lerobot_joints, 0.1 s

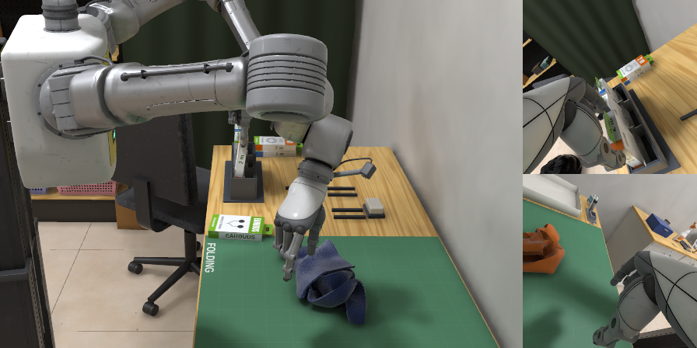R joints 96 69 -109 129 107 -92 -152, 445 -338 1014, -1 0 -100, -72 -70 1, 53, tips 11 4 134, 16 99 135, 7 47 80, -11 44 71. L joints 98 61 -113 119 -105 91 -20, 476 306 1001, 2 2 -100, -14 -99 -3, 44, tips 12 -9 134, 17 -91 136, 7 -47 73, -11 -44 65. Torso joints 793. Base. Camera 143 -1241 1636, 22 88 -43, 97 -23 2
{"right_j1.pos": 96.2, "right_j2.pos": 68.6, "right_j3.pos": -109.0, "right_j4.pos": 129.3, "right_j5.pos": 106.9, "right_j6.pos": -92.5, "right_j7.pos": -152.5, "right_grip.pos": 51, "right_thumb_x.pos": 10.9, "right_thumb_y.pos": 3.8, "right_thumb_z.pos": 134.2, "right_index_x.pos": 16.2, "right_index_y.pos": 98.8, "right_index_z.pos": 135.3, "right_middle_x.pos": 6.6, "right_middle_y.pos": 47.0, "right_middle_z.pos": 80.2, "right_ring_x.pos": -11.0, "right_ring_y.pos": 43.8, "right_ring_z.pos": 71.0, "left_j1.pos": 97.9, "left_j2.pos": 61.1, "left_j3.pos": -112.6, "left_j4.pos": 119.5, "left_j5.pos": -104.8, "left_j6.pos": 91.1, "left_j7.pos": -20.3, "left_grip.pos": 43, "left_thumb_x.pos": 11.7, "left_thumb_y.pos": -8.8, "left_thumb_z.pos": 134.4, "left_index_x.pos": 17.0, "left_index_y.pos": -91.2, "left_index_z.pos": 135.6, "left_middle_x.pos": 7.1, "left_middle_y.pos": -47.2, "left_middle_z.pos": 73.2, "left_ring_x.pos": -10.5, "left_ring_y.pos": -44.4, "left_ring_z.pos": 65.0, "t1.pos": 792.7, "forward.pos": 0.0, "left.pos": 0.0, "turn_left.pos": 0.0}

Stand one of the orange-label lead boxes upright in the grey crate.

{"right_j1.pos": 96.2, "right_j2.pos": 68.6, "right_j3.pos": -109.0, "right_j4.pos": 129.2, "right_j5.pos": 106.9, "right_j6.pos": -92.5, "right_j7.pos": -152.5, "right_grip.pos": 51, "right_thumb_x.pos": 10.7, "right_thumb_y.pos": 3.8, "right_thumb_z.pos": 134.1, "right_index_x.pos": 16.2, "right_index_y.pos": 98.2, "right_index_z.pos": 135.3, "right_middle_x.pos": 6.6, "right_middle_y.pos": 47.1, "right_middle_z.pos": 80.4, "right_ring_x.pos": -11.0, "right_ring_y.pos": 43.8, "right_ring_z.pos": 71.1, "left_j1.pos": 96.4, "left_j2.pos": 60.0, "left_j3.pos": -113.1, "left_j4.pos": 121.2, "left_j5.pos": -106.9, "left_j6.pos": 91.3, "left_j7.pos": -16.4, "left_grip.pos": 28, "left_thumb_x.pos": 10.7, "left_thumb_y.pos": -12.8, "left_thumb_z.pos": 134.4, "left_index_x.pos": 17.2, "left_index_y.pos": -88.0, "left_index_z.pos": 135.6, "left_middle_x.pos": 7.0, "left_middle_y.pos": -47.2, "left_middle_z.pos": 73.7, "left_ring_x.pos": -10.5, "left_ring_y.pos": -43.9, "left_ring_z.pos": 65.3, "t1.pos": 792.7, "forward.pos": -0.1, "left.pos": 0.0, "turn_left.pos": 0.0}
